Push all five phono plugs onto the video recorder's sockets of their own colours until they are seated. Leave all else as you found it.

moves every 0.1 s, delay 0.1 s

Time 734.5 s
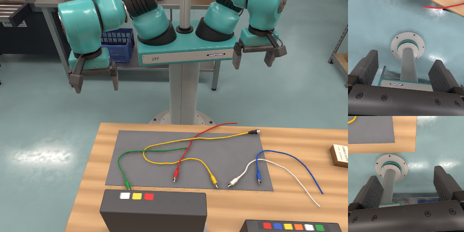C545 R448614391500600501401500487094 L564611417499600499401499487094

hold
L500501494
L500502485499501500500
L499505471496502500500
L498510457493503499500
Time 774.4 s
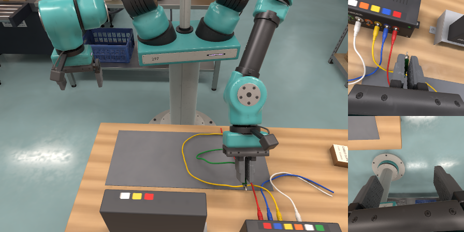C545 R436614395500600501401500487094 L552629325500572431400500500009

L560508485500502500500
L556512484
L540516483
L523518483
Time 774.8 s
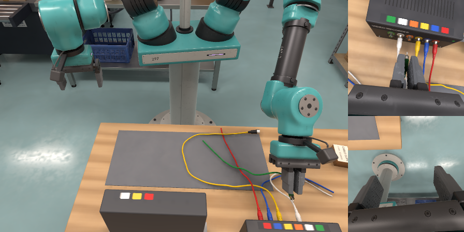C545 R436614395500600501401500487094 L577633318498573431400500503009

L508517485
L501513489
L499508494
hold
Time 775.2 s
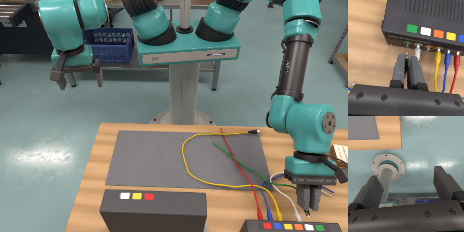C545 R436614395500600501401500487094 L581640313498573431400500503009

hold
L499500500
hold
hold
L501500498500501500500
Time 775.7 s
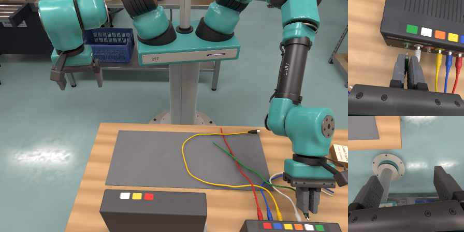C545 R436614395500600501401500487094 L581640313498573431400500503009

L501500495
L500500494
L500500494
L501499492
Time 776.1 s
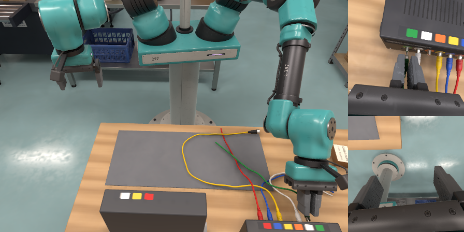C545 R436614395500600501401500487094 L581640311497573431400500504009

L500500491
L500500491
L500499492
L500500492
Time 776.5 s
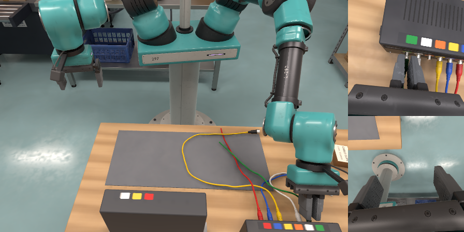C545 R436614395500600501401500487094 L581640309497574432400499504009

L500500492
hold
hold
L501500498
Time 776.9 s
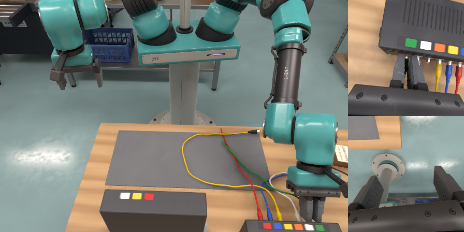C545 R436614395500600501401500487094 L581640308497574432400500504009

L501500500
L500500501
hold
hold
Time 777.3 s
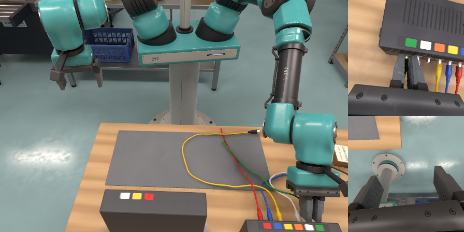C545 R436614395500600501401500487094 L581640308497573431400500504009

L500500501500500500510
L500500501500500500504
hold
hold
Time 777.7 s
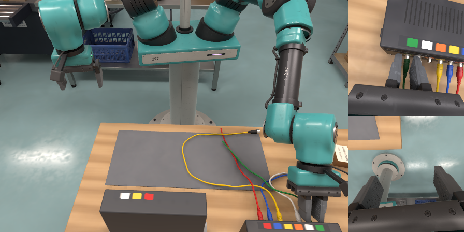C545 R436614395500600501401500487094 L581640308497573431400500504013

hold
hold
hold
hold
